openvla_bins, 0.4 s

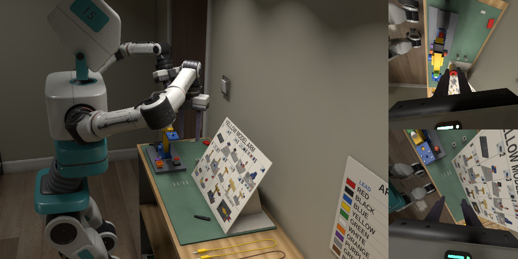R -18 26 1505, -3 91 40, 95 15 -26, 52. L -80 -105 1785, 25 97 5, 79 -24 57, 23. Base. Camera 1706, 3 -91 -40

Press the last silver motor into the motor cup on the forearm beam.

128 128 128 128 128 128 104 84 119 145 128 143 132 23 128 128 128
